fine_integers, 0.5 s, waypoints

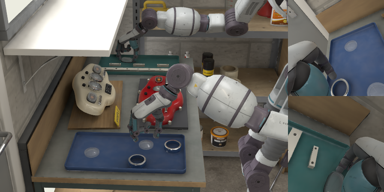R 672 -484 24, 0 0 -100, 96 -28 0, 37, tips 21 20 153, 22 101 155, 9 54 83. L 526 365 101, -1 1 -100, -94 -34 1, 33, tips 21 -21 153, 22 -94 155, 8 -54 93. Base. Camera 451 1592 925, 6 -88 -48, -100 -6 -1
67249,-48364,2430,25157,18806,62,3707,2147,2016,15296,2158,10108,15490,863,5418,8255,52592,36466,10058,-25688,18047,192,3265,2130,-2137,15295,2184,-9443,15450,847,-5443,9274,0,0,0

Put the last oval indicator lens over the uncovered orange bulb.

67205,-48347,4289,25201,18840,-9,2210,2161,2395,15341,2222,9544,15483,861,5419,8243,52610,36451,10065,-25687,18046,195,3259,2135,-2124,15294,2181,-9448,15450,846,-5456,9278,9,10,2
